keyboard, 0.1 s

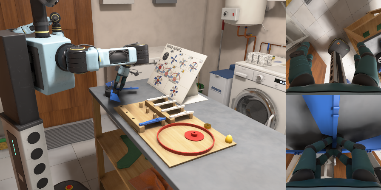R -149 501 1375, -35 93 -7, 9 -4 -99, 7, tips 19 -9 131, 19 14 131, -19 5 130, -19 -5 130. L -553 337 1596, 0 100 0, 99 0 -12, 112, tips 19 66 131, 19 -66 131, -19 -66 131, -19 66 131. Base. Camera 553, 0 37 93, 100 0 0

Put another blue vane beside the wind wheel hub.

R> z6 thumb 0 -3 0 index 0 3 0 middle 0 3 0 ring 0 -3 0
